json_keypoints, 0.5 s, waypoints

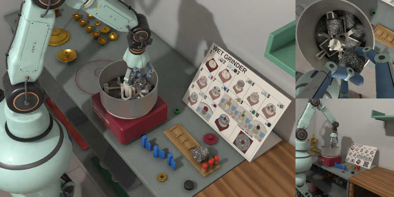R 395 -64 280, 3 15 -99, -13 -98 -15, 53, tips 0 28 103, 32 17 147, -34 19 147. Base. Camera -258 -1009 1365, 41 55 -73, 80 -60 0
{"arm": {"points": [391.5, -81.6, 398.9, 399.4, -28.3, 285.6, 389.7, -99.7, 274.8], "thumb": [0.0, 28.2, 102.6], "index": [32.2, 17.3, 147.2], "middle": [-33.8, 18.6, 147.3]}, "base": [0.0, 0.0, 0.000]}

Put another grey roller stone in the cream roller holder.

{"arm": {"points": [391.2, -81.3, 360.5, 392.7, -32.2, 247.3, 391.7, -88.8, 237.3], "thumb": [0.0, 28.1, 102.6], "index": [16.6, 15.7, 143.3], "middle": [-17.0, 16.1, 143.3]}}
